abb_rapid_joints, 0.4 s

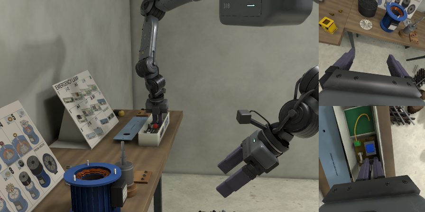R joints 55 70 -122 103 -42 -30 64, 175 -469 860, -16 -22 -96, -82 57 0, 13. L joints -8 66 -10 85 -41 15 -134, 466 462 1011, 54 -48 -69, -58 -81 11, 94. Torso joints 629. Base. Camera 974 1170 1383, -43 -87 -23, -90 44 -2
T_ROB_R: MoveAbsJ [54.8,69.5,-121.7,102.5,-41.8,-30.3,64.5], vmax, fine, tool0;
T_ROB_R: g_MoveTo 13.4;
T_ROB_L: MoveAbsJ [-8.3,65.5,-9.6,85.0,-40.8,14.5,-134.2], vmax, fine, tool0;
T_ROB_L: g_MoveTo 94.0;
Set_torso [629.1];
Set_base [0.0,0.0,0.0];

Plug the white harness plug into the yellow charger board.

T_ROB_R: MoveAbsJ [54.8,69.9,-121.6,102.8,-41.7,-30.6,64.2], vmax, fine, tool0;
T_ROB_R: g_MoveTo 28.4;
T_ROB_L: MoveAbsJ [-8.5,65.7,-9.4,85.2,-40.8,14.5,-134.1], vmax, fine, tool0;
